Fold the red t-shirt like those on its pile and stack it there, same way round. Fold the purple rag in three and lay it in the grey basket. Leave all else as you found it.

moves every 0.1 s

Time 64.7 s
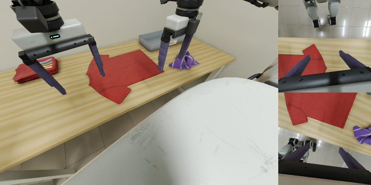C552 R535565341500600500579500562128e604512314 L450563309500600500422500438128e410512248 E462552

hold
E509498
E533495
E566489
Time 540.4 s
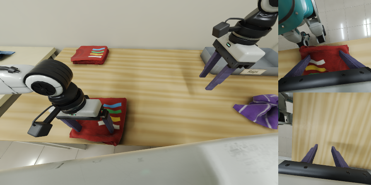C555 R570577316500600500503500600060e627522269 L454603275501599486400502504126e380530269 E493554

L501480504
L501477505
L500476505
L500485503
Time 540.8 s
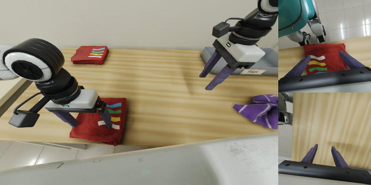C555 R570577316500600500503500600060e627522269 L454593277501599486400502504126e381525269 E493554

L500495501
hold
hold
B499500497
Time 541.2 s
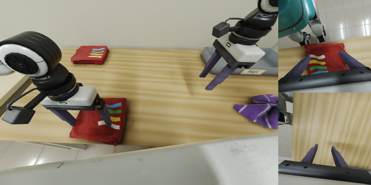C555 R570577316500600500503500600060e627522269 L454592277501599486400502504126e381525269 E493554

B496500488
B492500475
R501500499 L501500500 B487500462
R501500499500501500500 B483501451
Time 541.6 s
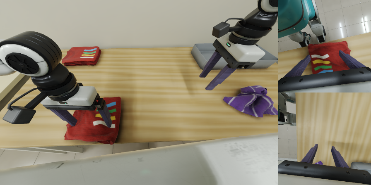C555 R570577316500600500504500600060e626522273 L455592277501599486400502504126e380525267 E493554

R501500499 B480501442
B478501434
B477502429
L501500500 B476502426
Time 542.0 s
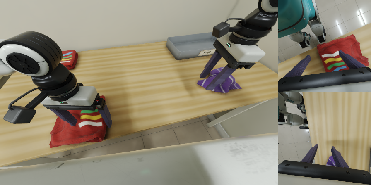C555 R570577316500600500504500600060e625523274 L454592277501599486400502504126e379525267 E493554

R500500499 B475502426
B476501429
B478501433
B480501440
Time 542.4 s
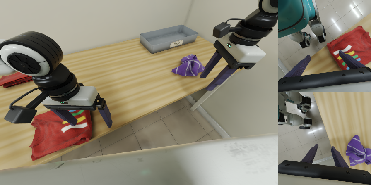C555 R570577316500600500504500600060e626523273 L455592277501599486400502504126e380525267 E493554

R499500501 B483501449
L499500500 B486501459
R499500501 B490501471
L499500500 B495500484
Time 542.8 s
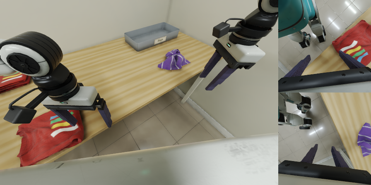C555 R570577316500600500504500600060e627523269 L454592277501599486400502504126e381525269 E493554

R499500501 B498500498
B495500514
B488500529
R499499499500499500500 L499500498 B481499543
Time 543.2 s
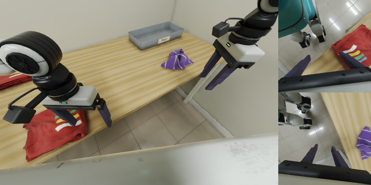C555 R570577316500600500504500600060e628522268 L454592277501599486400502504126e382525272 E493554

R499499499 Le499496498 B476498555
R499500500e499496500 B472498563
R499500500 B470498568
B469498570
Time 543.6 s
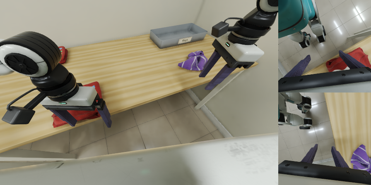C555 R569577317500600500503500600060e628521268 L454592277501599486400502504126e382524274 E493554

R500500500 L500500500500499500500 B470499568
B473499561
B478499552
B483499540
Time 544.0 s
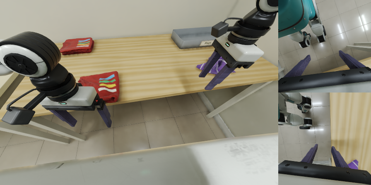C555 R569577317500600500503500600060e627521269 L454592277502599486400502503126e381524271 E493554

R501501500 B490499525
R501500500 B496500510
R502500500 L501500501500501500500
R501500500
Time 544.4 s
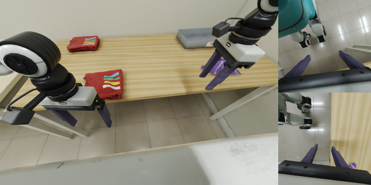C555 R570577316500600500503500600060e627521269 L454592277502599486400502504126e380524268 E493554

hold
hold
L501498511503507502495
L501497523506514505489
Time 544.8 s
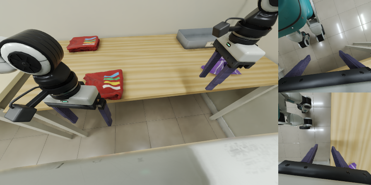C555 R570576316500600500503500600060e627522269 L455591281498599489401500511122e382523270 E493554

L502497527507516506500
L501497526507516506495
L501496526507516506500
L502496526508515506494
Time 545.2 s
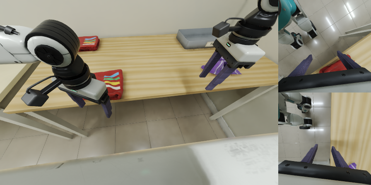C555 R570577316500600500503500600060e627522269 L455590292488599501407488535104e389521276 E493554

L502497525508515505500
L501498524507516506495
L502498524507516506500
L503497524507516506494e510493506
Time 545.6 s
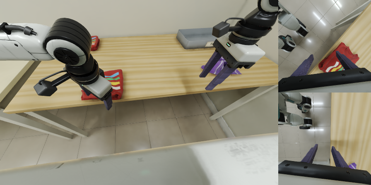C555 R570577316500600500503500600060e627521269 L456589303481597515419476554093e394519280 E493554

L503497523507516505500e509493504
L503497523508516505495
L502498522508516506500
L503498521507516506494
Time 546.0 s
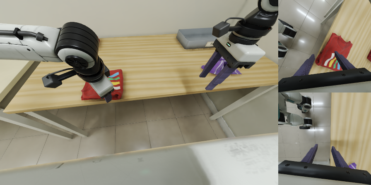C555 R570576316500600500503500600060e627521269 L458587313479593531438463569082e398517282 E493554

L503498520507515505500
L503498519507515505495
L504498518507516506500
L504498517508516506494
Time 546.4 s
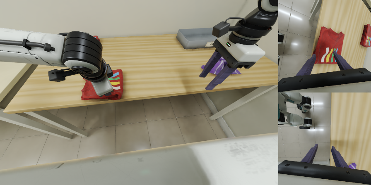C555 R570576316500600500503500600060e627521269 L459587321480587545459451577071e399516283 E493554

L505498516508516505500
L504497515507516505495
L504498514507516506500e497496497
L505498513507515506495
